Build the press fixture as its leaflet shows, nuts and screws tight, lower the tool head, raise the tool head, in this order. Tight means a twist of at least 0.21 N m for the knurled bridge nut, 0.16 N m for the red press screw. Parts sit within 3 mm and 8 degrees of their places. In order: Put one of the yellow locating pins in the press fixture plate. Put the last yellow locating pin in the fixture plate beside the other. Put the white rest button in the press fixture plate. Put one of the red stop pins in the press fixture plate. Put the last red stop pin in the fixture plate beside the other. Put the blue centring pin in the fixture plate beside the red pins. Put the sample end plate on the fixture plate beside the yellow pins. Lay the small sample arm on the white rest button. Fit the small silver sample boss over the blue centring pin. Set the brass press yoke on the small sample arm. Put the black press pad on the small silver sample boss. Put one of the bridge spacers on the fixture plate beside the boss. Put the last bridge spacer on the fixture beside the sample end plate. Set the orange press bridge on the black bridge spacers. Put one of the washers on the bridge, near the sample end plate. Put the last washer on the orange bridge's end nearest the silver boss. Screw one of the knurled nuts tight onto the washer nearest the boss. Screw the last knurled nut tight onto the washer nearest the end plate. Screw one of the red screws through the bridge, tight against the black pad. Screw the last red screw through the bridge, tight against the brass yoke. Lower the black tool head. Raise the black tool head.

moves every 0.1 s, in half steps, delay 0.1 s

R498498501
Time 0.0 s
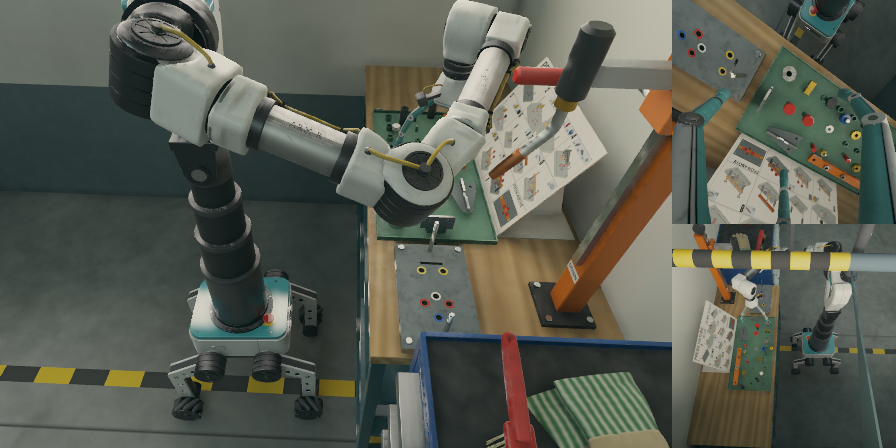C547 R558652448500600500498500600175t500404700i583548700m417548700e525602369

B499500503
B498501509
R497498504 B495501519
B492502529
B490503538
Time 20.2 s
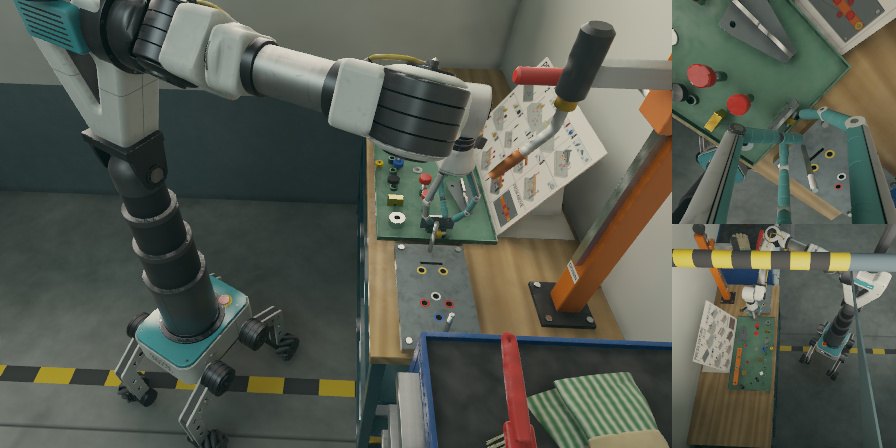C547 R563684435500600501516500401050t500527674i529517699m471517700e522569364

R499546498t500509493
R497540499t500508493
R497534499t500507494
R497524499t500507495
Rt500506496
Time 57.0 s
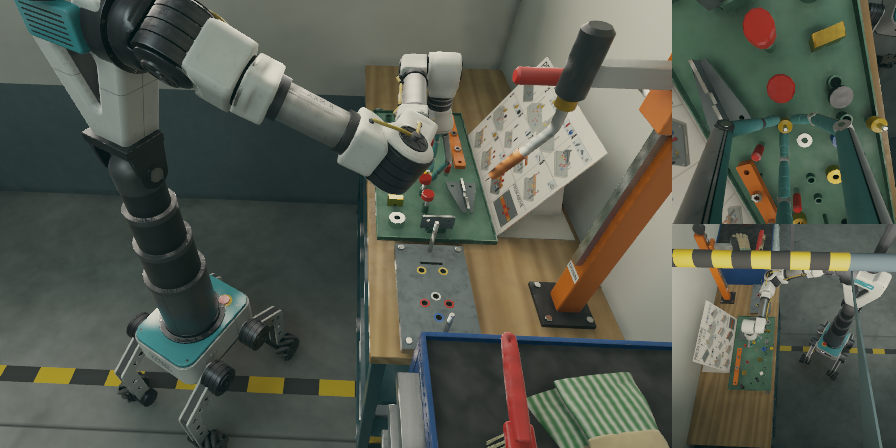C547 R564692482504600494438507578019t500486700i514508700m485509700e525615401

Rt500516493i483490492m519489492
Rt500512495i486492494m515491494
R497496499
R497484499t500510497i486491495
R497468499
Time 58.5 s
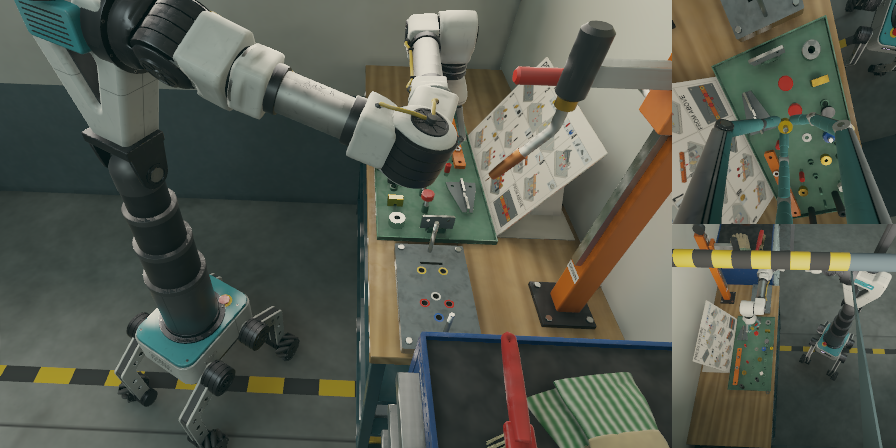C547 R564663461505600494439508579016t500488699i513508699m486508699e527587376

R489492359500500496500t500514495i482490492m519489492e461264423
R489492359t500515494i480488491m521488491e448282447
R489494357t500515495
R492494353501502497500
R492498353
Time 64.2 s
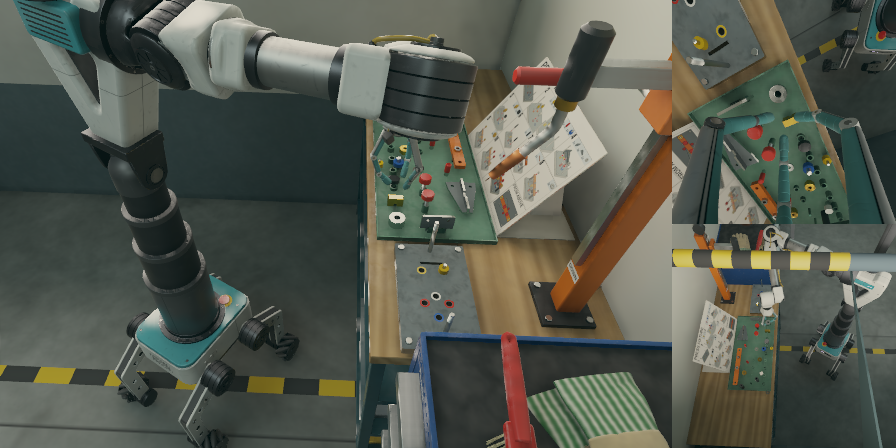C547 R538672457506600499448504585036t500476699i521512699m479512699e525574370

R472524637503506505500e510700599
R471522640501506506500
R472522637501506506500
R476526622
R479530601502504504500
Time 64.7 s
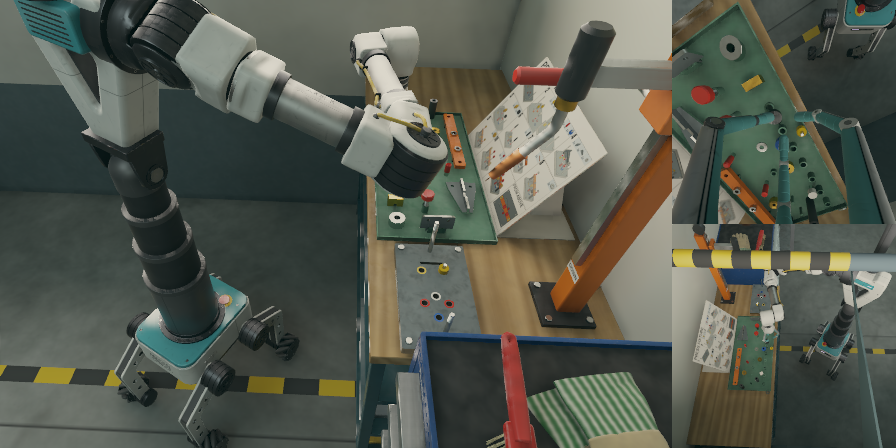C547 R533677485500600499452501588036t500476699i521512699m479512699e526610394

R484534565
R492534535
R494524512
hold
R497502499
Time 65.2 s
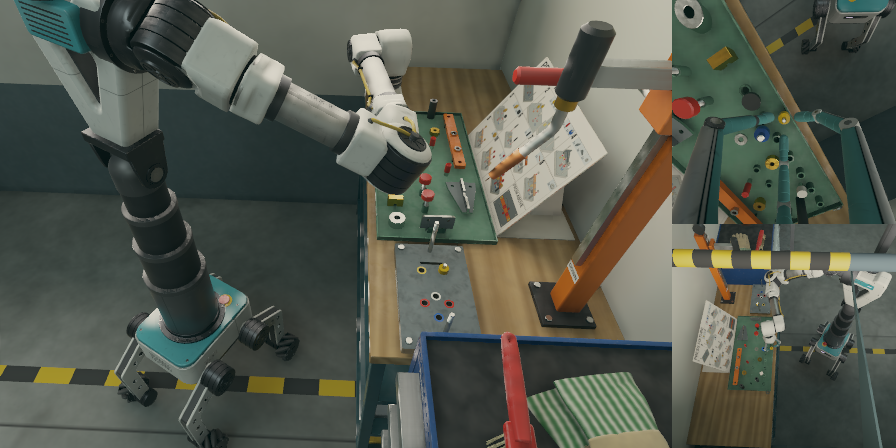C547 R531683493499600500453500588036t500476699i521512699m479512699e524617402

hold
hold
hold
R497508499
R498518501499502498500
R498532501
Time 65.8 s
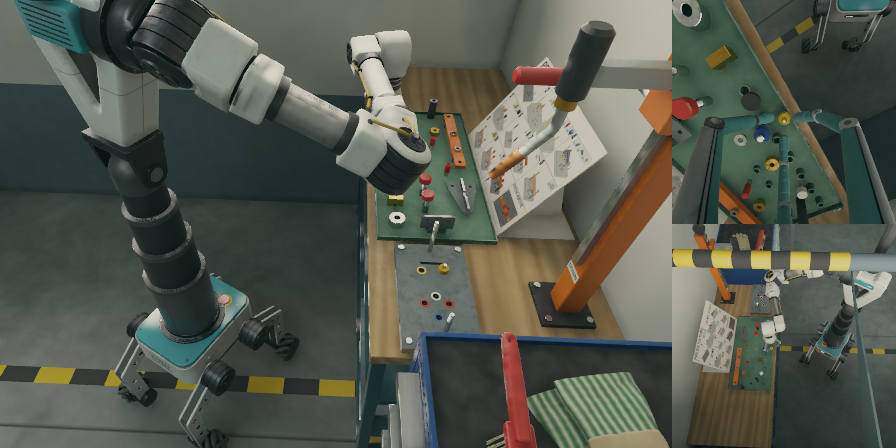C547 R532685493500600500453500588036t500476699i521512699m479512699e524617402

R498538501
R497534499
R497526499
R497514499
hold
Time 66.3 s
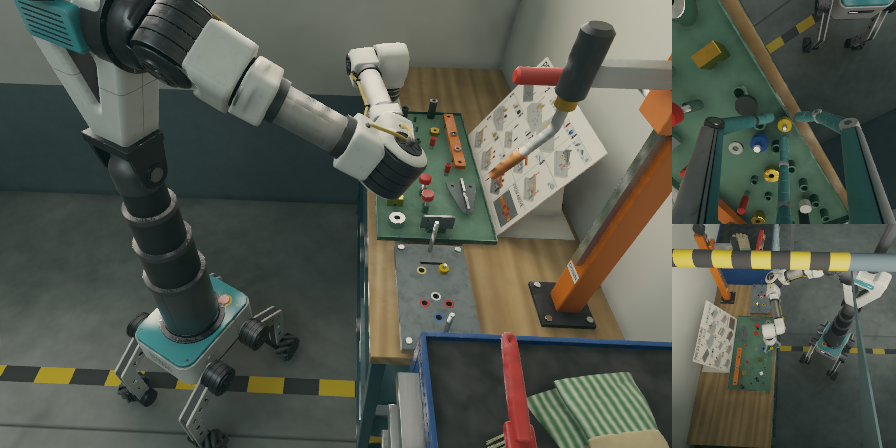C547 R532692493500600500453500588036t500476699i521512699m479512699e523620402

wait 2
R497498499
hold
Rt500504500i496498500m504498500
hold
Rt500504500i496498500m504498500
Rt500504500i496497500m504498500
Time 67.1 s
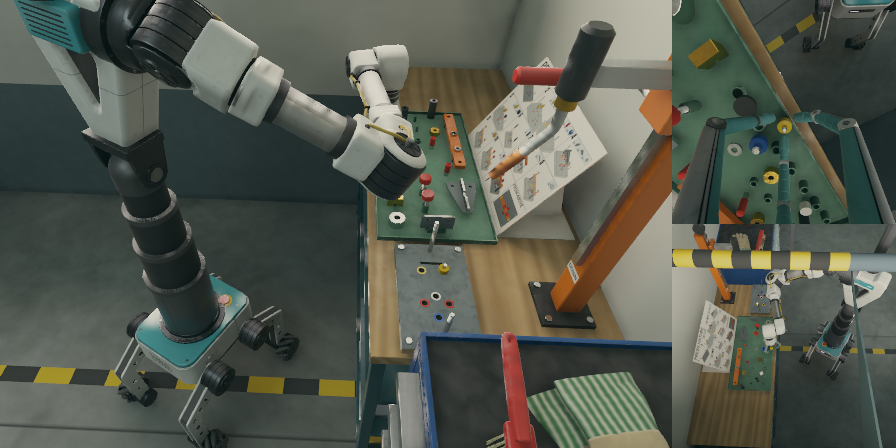C547 R532692493500600500453500588028t500480699i518511699m482510699e523620402

Rt500504500i496497500m504498500
Rt500504500i496498500m504498500
Rt500504500i496498500m504498500
Rt500504500i499500500m499500500
Rt500502499i496498498m504498498
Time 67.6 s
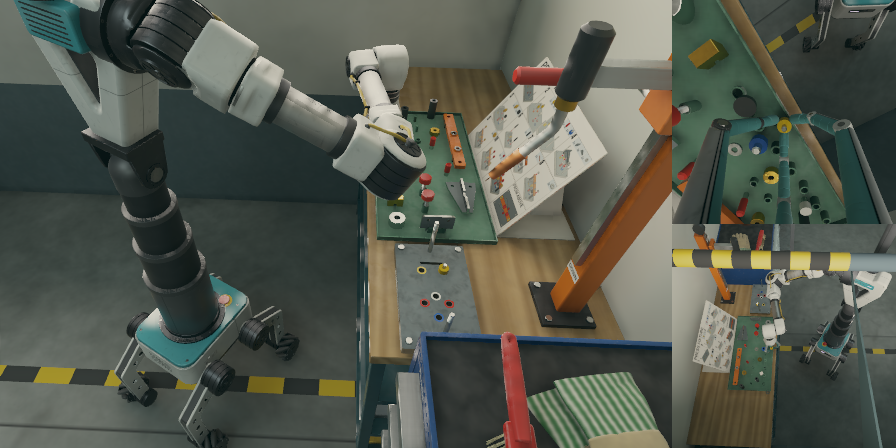C547 R532692493500600500453500588019t500485699i514508700m485509700e523620402

Rt500507497i488493495m512493495
Rt500512495i481489492m520489492
Rt500510497i485492495m515491495
hold
Rm514492495
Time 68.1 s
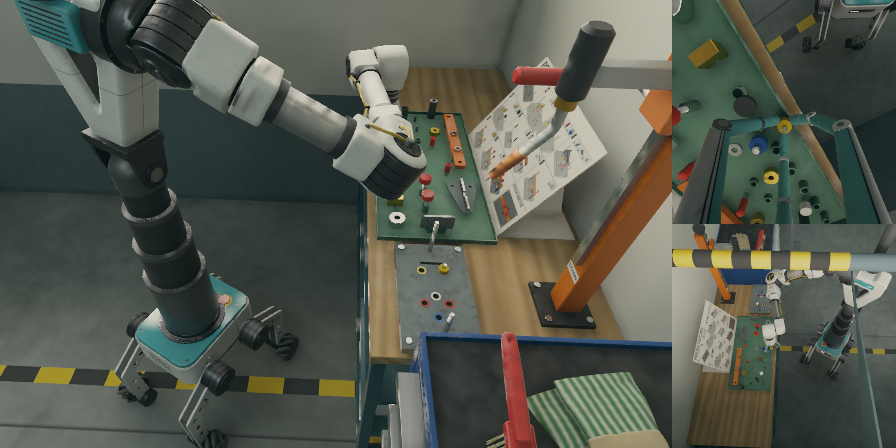C547 R532692493500600500453500588017t500486698i513507699m487508699e523620402

R497486499
R497470499
R500450487
R503436465500504500500
R510436433500508500500
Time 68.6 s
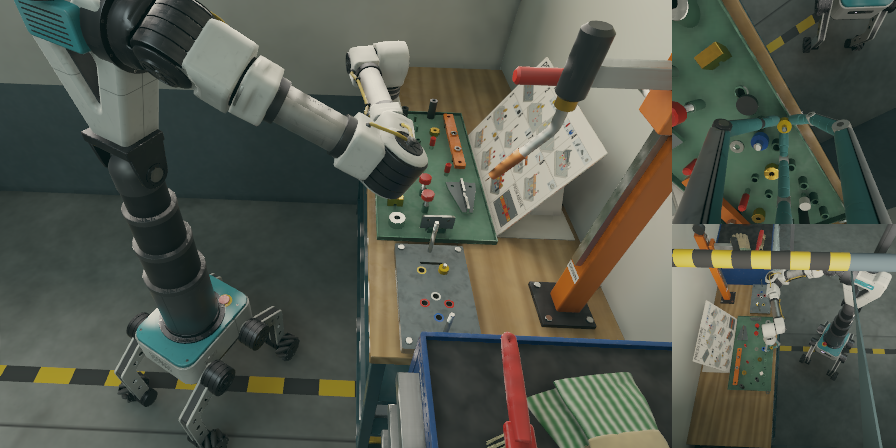C547 R532687492500600500453500588017t500486699i513507699m486507699e524617400

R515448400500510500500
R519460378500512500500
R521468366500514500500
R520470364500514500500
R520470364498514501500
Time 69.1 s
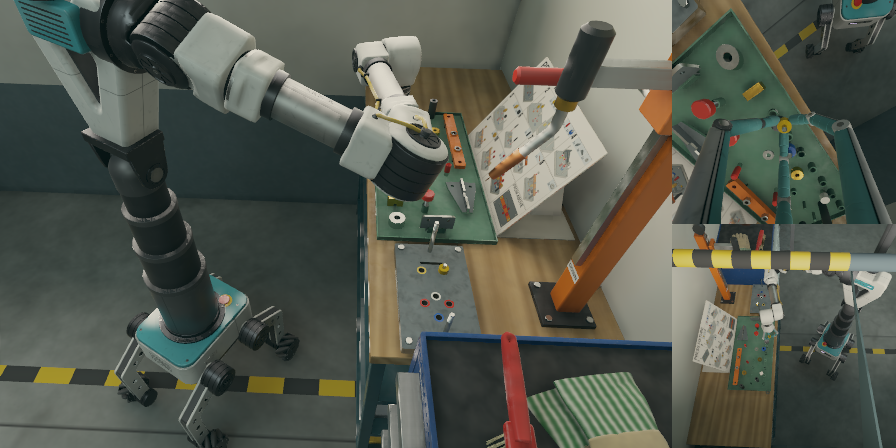C547 R536679471501600500461500592017t500486699i513507699m486508699e526593377

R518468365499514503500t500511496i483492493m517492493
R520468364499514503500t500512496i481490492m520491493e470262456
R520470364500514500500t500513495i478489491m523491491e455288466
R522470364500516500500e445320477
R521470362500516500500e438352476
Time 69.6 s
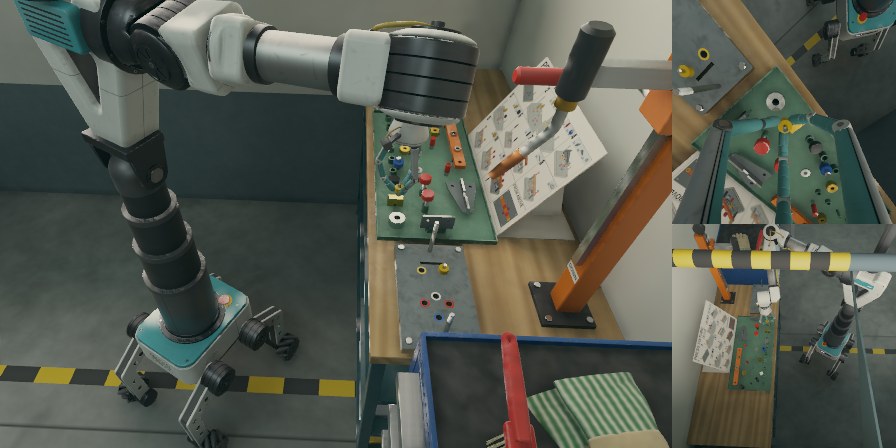C547 R540673443500600500470500595016t500488698i513507699m486507699e520548366

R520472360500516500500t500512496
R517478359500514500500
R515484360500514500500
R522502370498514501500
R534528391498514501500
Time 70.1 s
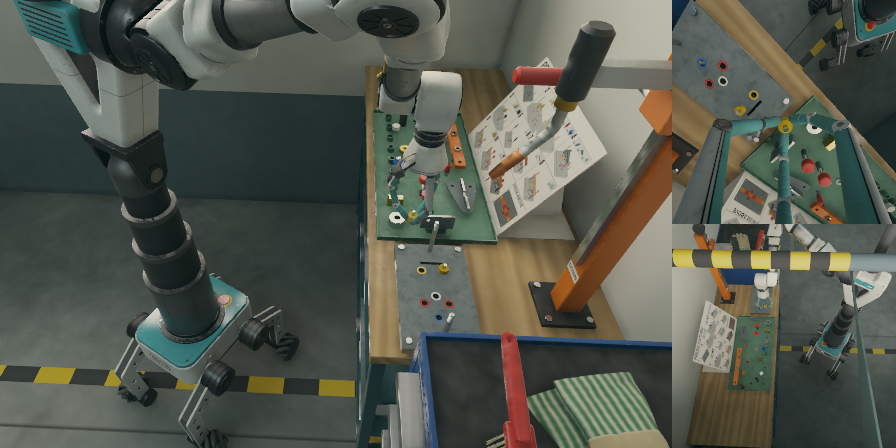C547 R544669414500600501480500598016t500488698i513507699m486507699e507527362

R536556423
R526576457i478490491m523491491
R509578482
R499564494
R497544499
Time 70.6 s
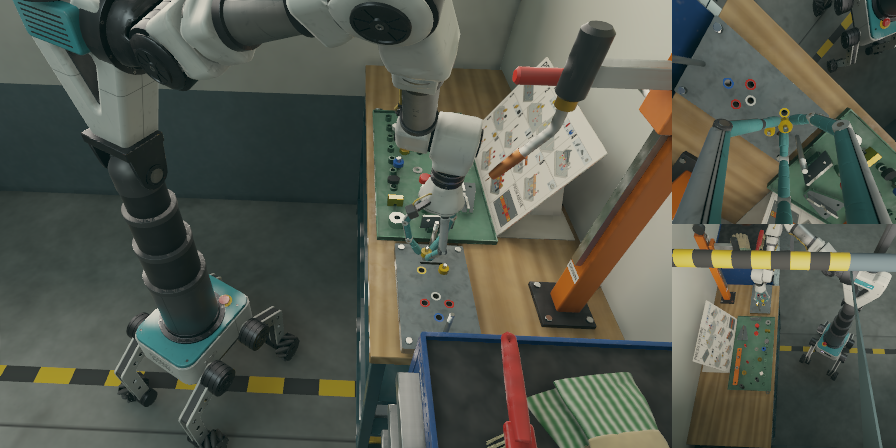C547 R550682401499600500485500599016t500488698i513508699m487508699e512535362

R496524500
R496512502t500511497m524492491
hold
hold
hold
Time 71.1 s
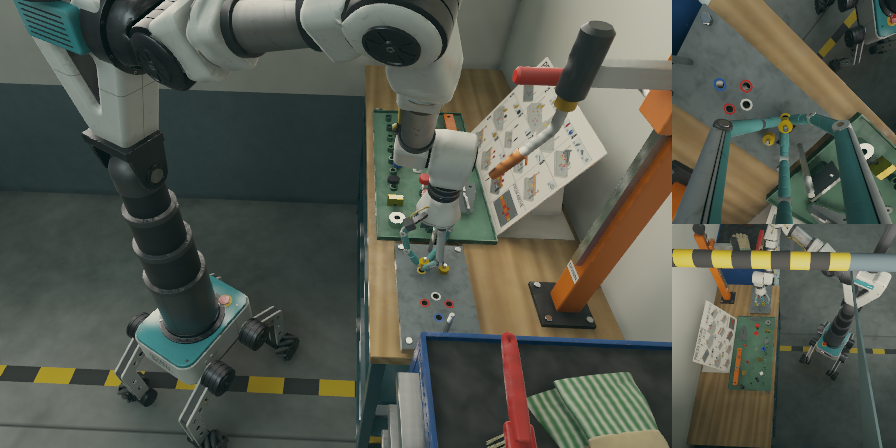C547 R550687401500600500485500599016t500488698i513507699m487508699e514538362

R495502498507500501500t500505498i483494494m517495494
R496506495513500500500
R497506495513502500500i481494493
R496508497
R496510500
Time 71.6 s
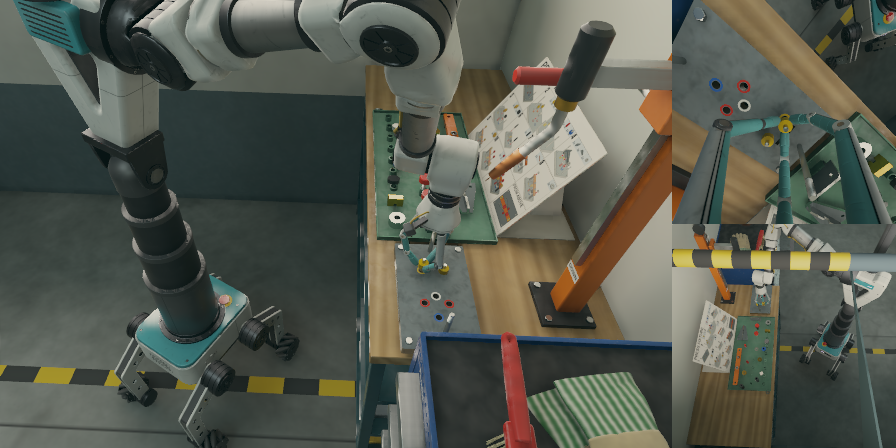C547 R550688401499600506486494599016t500487698i514508699m487508699e513538362

R496514502
R498518501
R498520501
R496516500
hold
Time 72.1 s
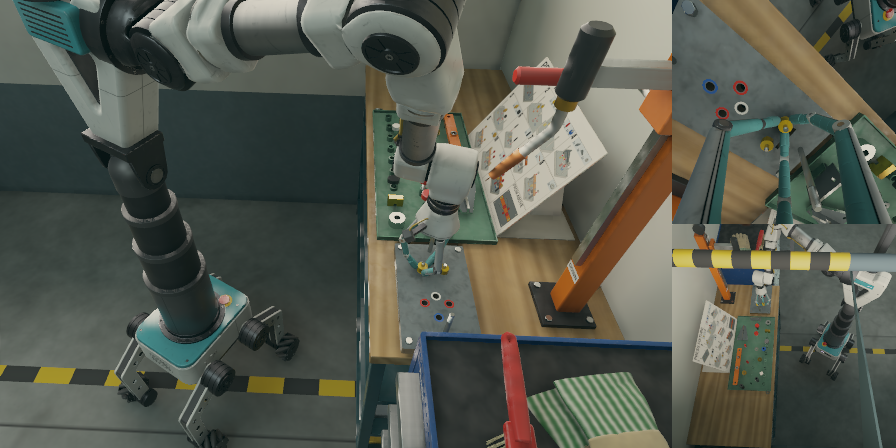C547 R550692401499600506486494599016t500487698i514508699m487508699e515541362

Rm519494493
Rt500508498i479493492m521493492
Rt500510497i477492491m523492491
Ri476492491m524491491
Rt500505499i487496496m512495496
R497500499t500499500i500500501m500500501
R497498499502502499500i501500500m499501500
R496496502t500498500i501501500m499501500
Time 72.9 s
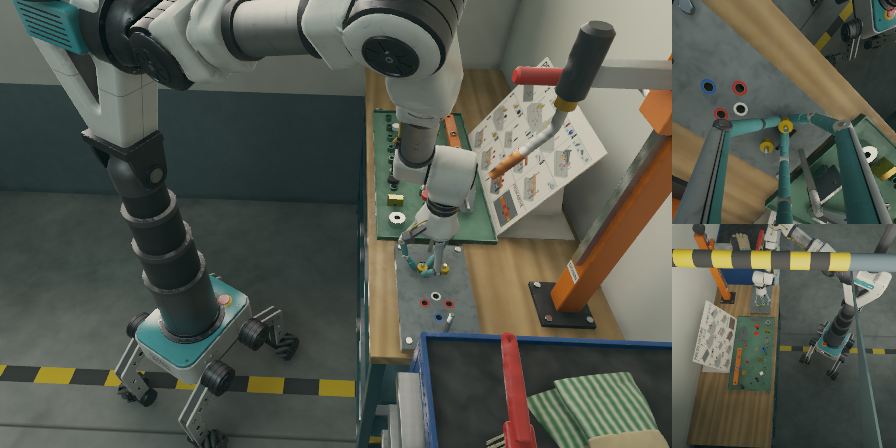C547 R550692401499600507486493599019t500486698i515508700m486509700e515540362

R496486500499500494500t500498500i501501500m498501500
R494470501498500487500t500497500i502502500m498501500
R479454508500504480500t500492501i507504500m494503500
R451448523503510479500t500492501i506504500m494503500
R430454549505518482500t500493501
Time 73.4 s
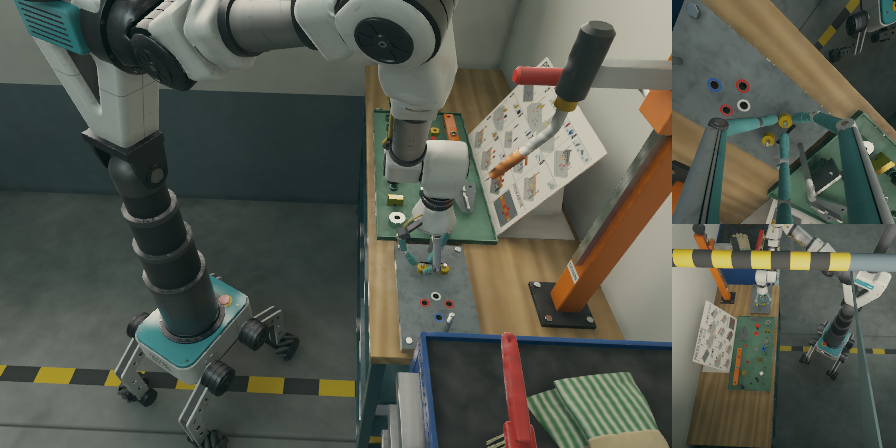C547 R548686402508599506488495599033t500478699i521512700m480512699e510535359

R421470577508528489500i501501500
R434484604509532496500
R463492624509534500500t500499500
R489494636509534505500e545586510
R503494641508534507500
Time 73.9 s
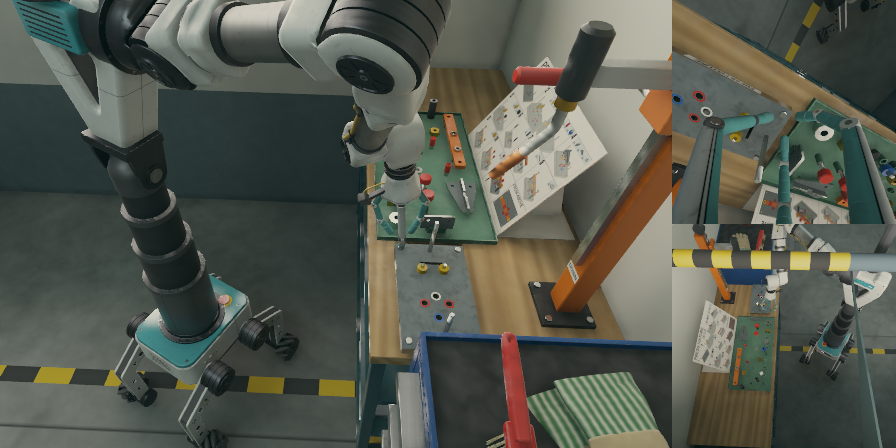C547 R538682423514599509509490599038t500475699i522513700m478513700e511544355

R508494642507534510500
R508494642507534510500
R511494643507534510500
R511492643506534508500
R510492642506534508500
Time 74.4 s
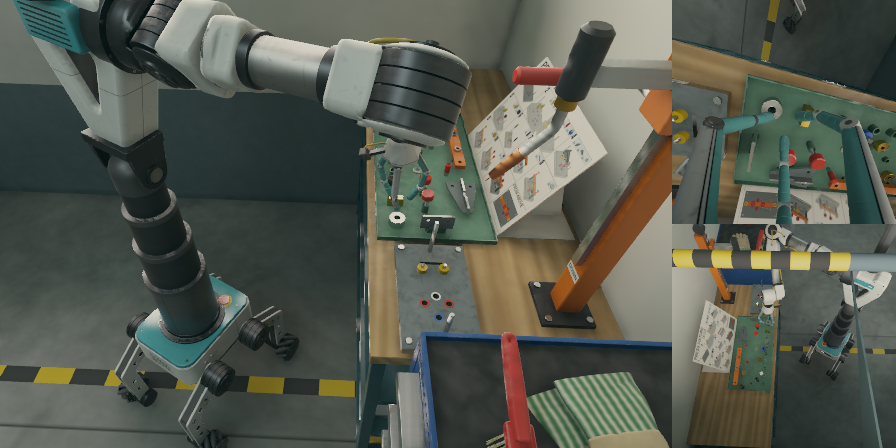C547 R540682452509599511534487593038t500475699i522513700m478513700e522567364

R510492642506534508500
R510494642506534508500
R510494642508534507500
R510494642508534507500
R509492640508534507500
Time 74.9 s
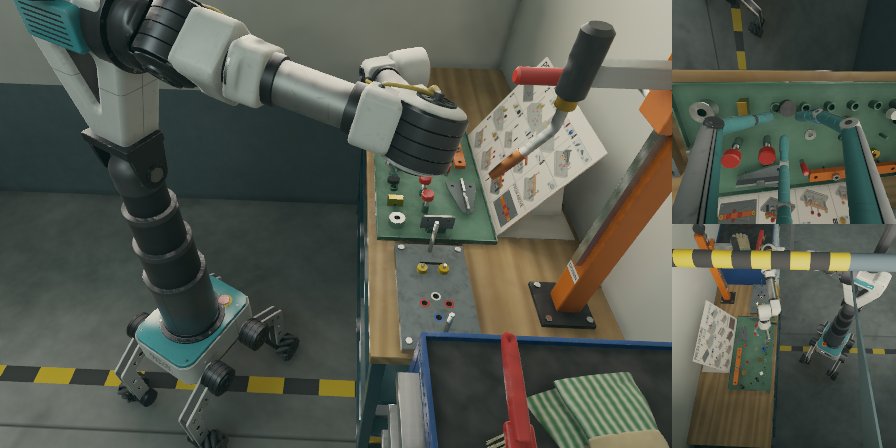C547 R543681482506599513556486582038t500475699i522513700m478513700e529591383

R509492640508534507500e510576615
R510492642508534507500e506564619
R510494642506534508500
R510494642506534508500
R509494640506534508500
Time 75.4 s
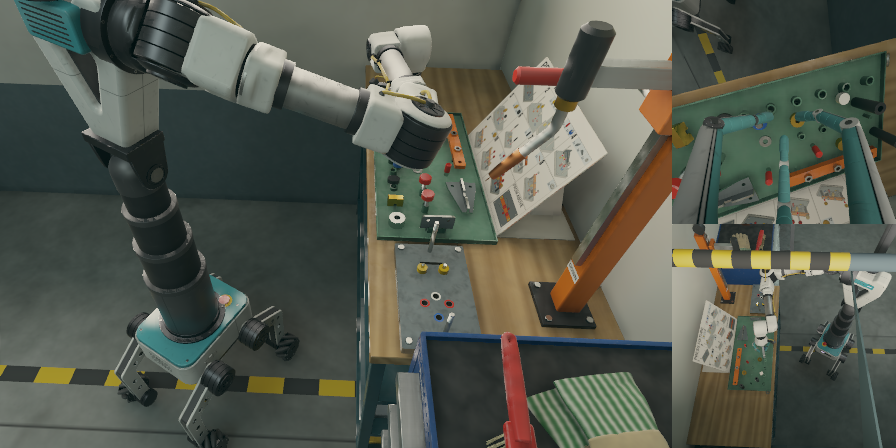C547 R546680512503599517575487565038t500475699i522513700m478513700e530605408

R508492638508534507500
R507502627508530507500
R507518607507526506500
R506532577505518502500
R501538544503512501500
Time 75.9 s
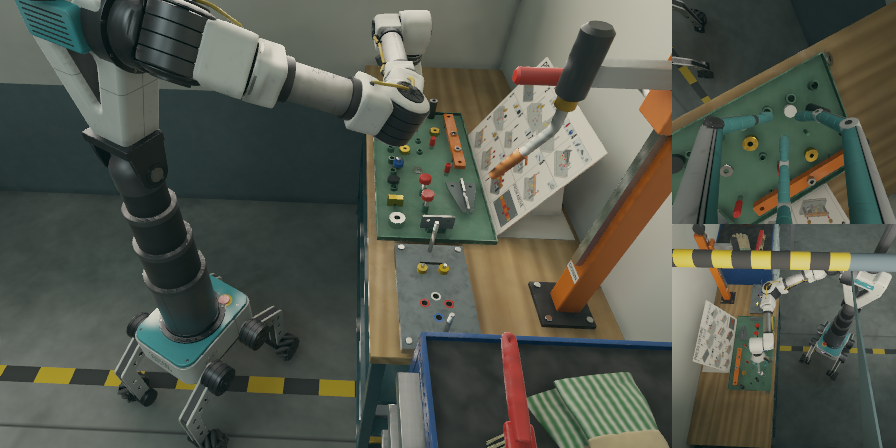C547 R548682537501598520587490548038t500475699i522513700m478513700e525612432

R500530518
R497518504502502499500
hold
hold
hold
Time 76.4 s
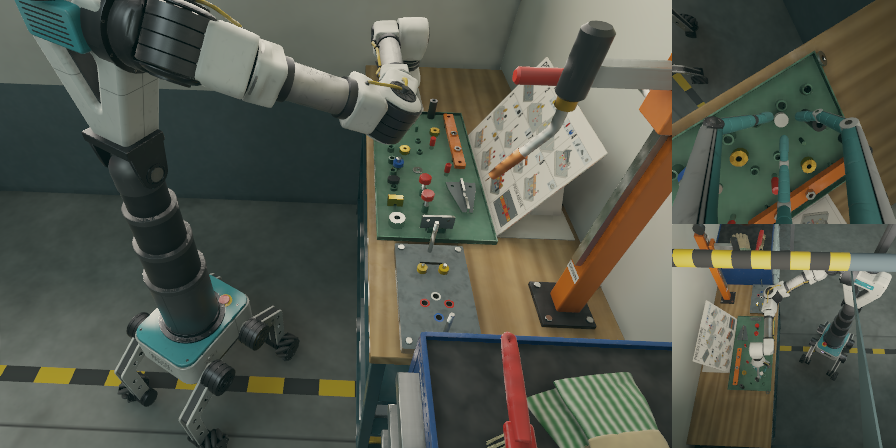C547 R548687539501598521588489545038t500475699i522513700m478513700e524614434

R494510501
R491524500
R491532500
R493530499
R496518500
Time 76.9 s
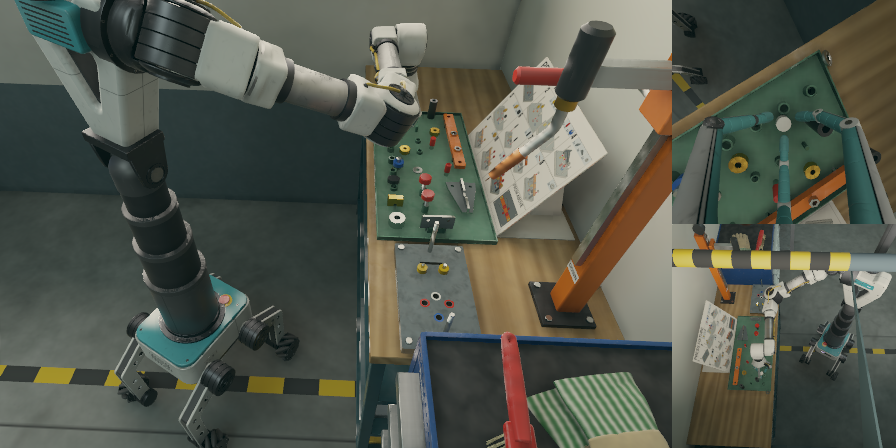C547 R547691539501598521588489545038t500475699i522513700m478513700e523616434

hold
hold
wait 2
Rt500504500i496497500m504497500
hold
Rt500504500i496497500m504497500
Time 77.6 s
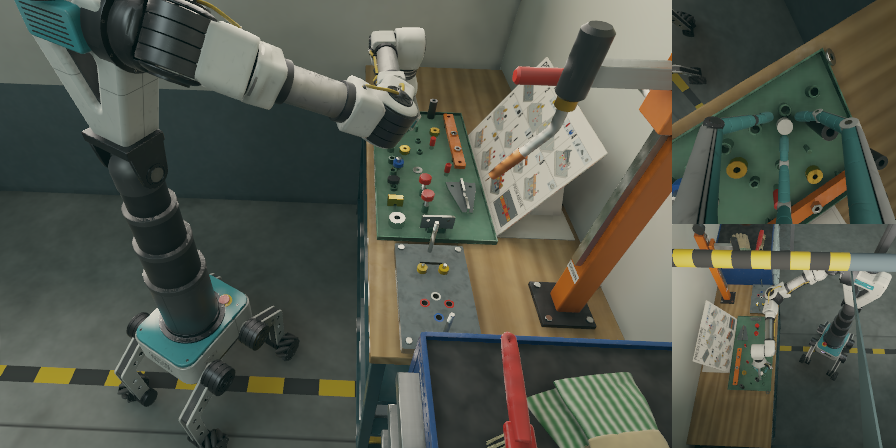C547 R547693539501598521588489545034t500477699i520512700m480511700e522616434

Rt500504500i495498500m504498500
Rt500504500i495498500m504498500
Rt500504500i495498500m504498500
Rt500504500i495497500m505498500
Rt500504500i500500499m500500499
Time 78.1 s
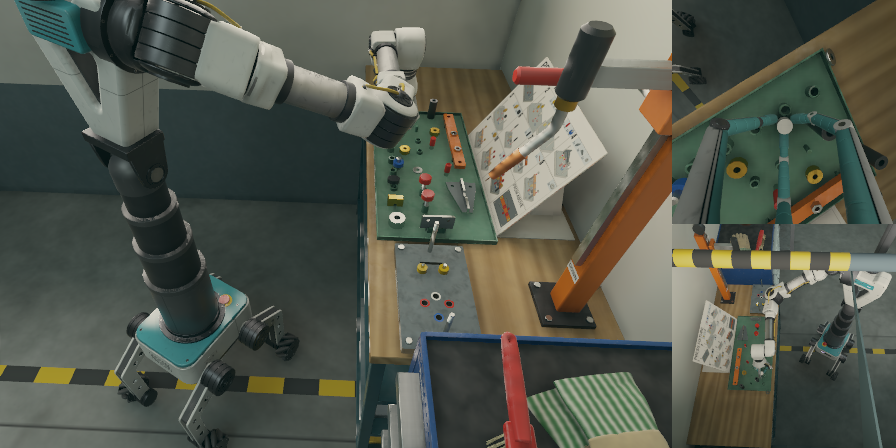C547 R547693539501598521588489545022t500483699i515509700m485509700e522616435

Rt500505498i492495497m508496497
Rt500511496i484491493m516491493
Rt500515494i478487491m523486491
Rm521487491
hold
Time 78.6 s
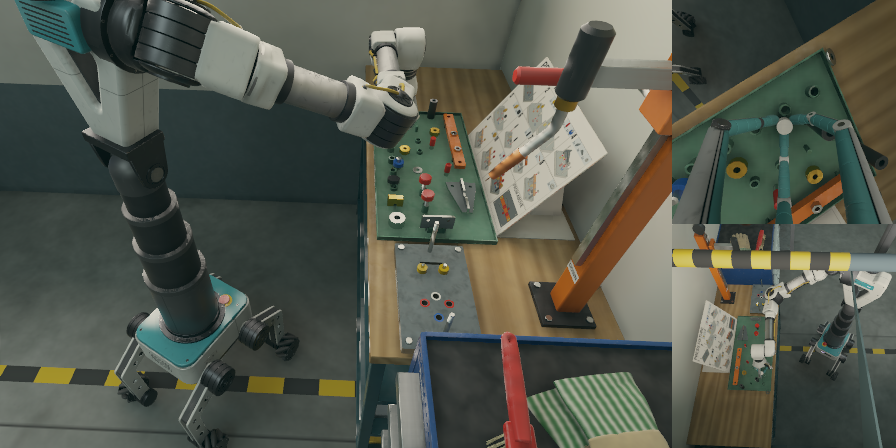C547 R547693539501598521588489545018t500485699i513508699m486508699e522616435

hold
R497486499e505488502
R497470499
R497444493
R495422480500504500500
R494414454500512500500
